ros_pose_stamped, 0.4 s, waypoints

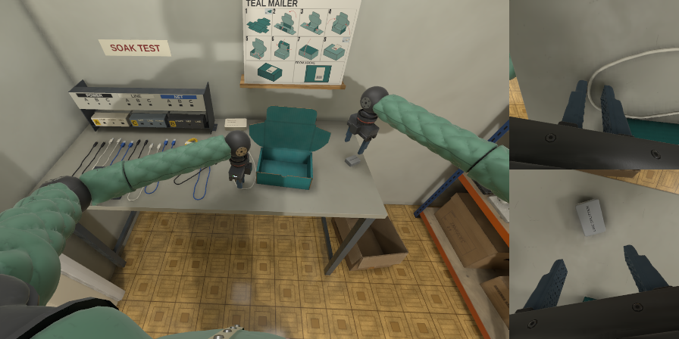R 895 -263 114, 0 0 -100, -84 -54 0, 72. L 678 170 35, 0 0 -100, 100 -6 0, 20. Base. Head 10 48. Camera 143 14 736, 65 12 -75, 18 -98 0
right_pose: {position: {x: 0.8952, y: -0.2630, z: 0.1141}, orientation: {x: -0.879, y: 0.478, z: 0.001, w: 0.001}}
right_gripper: {position: 0.0722}
left_pose: {position: {x: 0.6778, y: 0.1704, z: 0.0349}, orientation: {x: 0.729, y: 0.685, z: 0.000, w: 0.002}}
left_gripper: {position: 0.0195}
base: {forward: 0.0000, left: 0.0000, turn_left: 0.000}
head: {pan: 0.183, tilt: 0.833}

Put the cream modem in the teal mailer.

right_pose: {position: {x: 0.8950, y: -0.2626, z: 0.1143}, orientation: {x: -0.879, y: 0.478, z: 0.000, w: 0.001}}
left_pose: {position: {x: 0.7275, y: 0.2332, z: 0.0794}, orientation: {x: 0.729, y: 0.685, z: 0.000, w: 0.002}}
left_gripper: {position: 0.0595}
base: {forward: -0.0002, left: -0.0004, turn_left: 0.000}
